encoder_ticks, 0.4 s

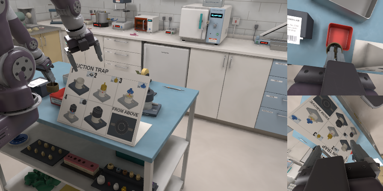R joints 8 -12 29 120 0 23 129, 393 -236 333, 34 -5 -94, -64 72 -27, 94. L joints -13 39 26 85 -3 5 2, 568 75 158, 41 -9 -91, -22 -97 -1, 11. Torso joints 856. Base. Camera -392 -660 613, 87 22 -43, 25 -97 3
2138,1913,2373,3413,2043,2310,3513,94,1903,2491,2346,3010,2016,2110,2076,11,856,0,0,2048

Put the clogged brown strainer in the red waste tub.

2138,1913,2370,3416,2044,2311,3511,94,1885,2584,2302,2898,2040,2169,2054,0,855,0,0,2048
